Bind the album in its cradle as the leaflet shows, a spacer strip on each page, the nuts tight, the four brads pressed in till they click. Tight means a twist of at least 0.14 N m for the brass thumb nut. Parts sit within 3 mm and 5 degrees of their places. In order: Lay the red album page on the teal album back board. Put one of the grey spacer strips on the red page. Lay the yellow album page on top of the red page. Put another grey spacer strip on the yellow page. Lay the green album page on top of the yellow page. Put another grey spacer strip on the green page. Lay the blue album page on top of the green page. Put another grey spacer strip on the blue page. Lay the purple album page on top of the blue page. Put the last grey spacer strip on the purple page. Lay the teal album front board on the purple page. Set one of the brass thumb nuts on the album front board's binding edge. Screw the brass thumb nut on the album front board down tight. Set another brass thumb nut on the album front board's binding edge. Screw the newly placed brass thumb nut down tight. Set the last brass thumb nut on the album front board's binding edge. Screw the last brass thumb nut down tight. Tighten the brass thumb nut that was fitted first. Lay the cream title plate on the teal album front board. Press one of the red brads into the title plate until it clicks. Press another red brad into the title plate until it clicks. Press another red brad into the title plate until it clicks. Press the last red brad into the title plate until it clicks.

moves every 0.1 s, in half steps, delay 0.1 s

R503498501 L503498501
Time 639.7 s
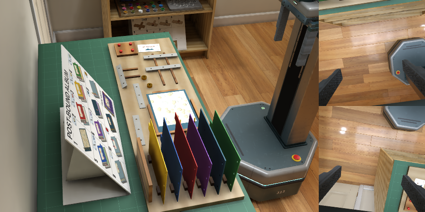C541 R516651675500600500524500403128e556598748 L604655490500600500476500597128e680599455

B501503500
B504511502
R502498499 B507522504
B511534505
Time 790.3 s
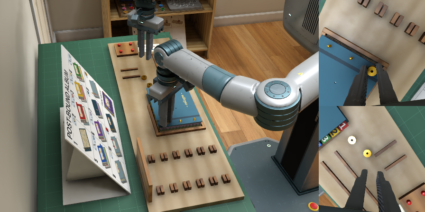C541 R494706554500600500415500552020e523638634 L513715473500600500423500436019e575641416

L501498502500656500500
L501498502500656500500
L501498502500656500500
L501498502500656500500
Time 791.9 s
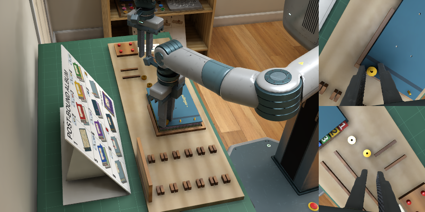C541 R494706554500600500415500553020e523637634 L513716473500600500559500581027e574634415

L502498499500420500500
L502498499500378500500
L503498501500356500500
L503498501500348500500
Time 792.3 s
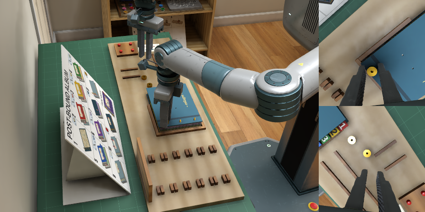C541 R494706554500600500415500553020e523637634 L513716473500600500510500599027e575635415

L503498501500346500500
L503498498500344500500
L503498498500344500500e498510504
L502498499500344500500
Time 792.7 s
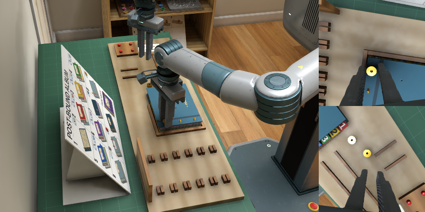C541 R494706554500600500415500553020e523638634 L513716473500600500432500574027e575637415

L503498501500344500500
L503498501500344500500
L504498499500344500500
L503498501501344502500
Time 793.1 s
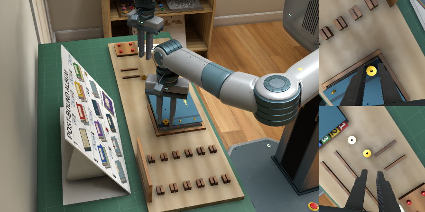C541 R494706554500600500415500553020e523638634 L513716473501600500400501497027e575639416

L502498499501342502500
L502498499500342500500
L502498499500344500500
L503498501500344500500
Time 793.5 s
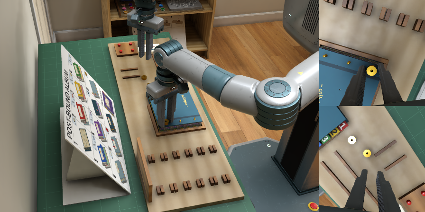C541 R494706554500600500415500553020e523638634 L513716473501600500437500422027e576642416

L503498501500344500500
L503498501500344500500
L502500499500344500500
L502498499498344501500
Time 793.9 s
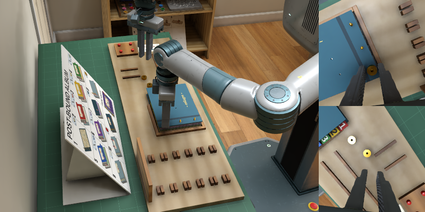C541 R494706554500600500415500553020e523638634 L513715473500600501517501402027e576645416

L504500499500344500500e500518507
L503498501500344500500
L503498501500344500500
L503498501500344500500
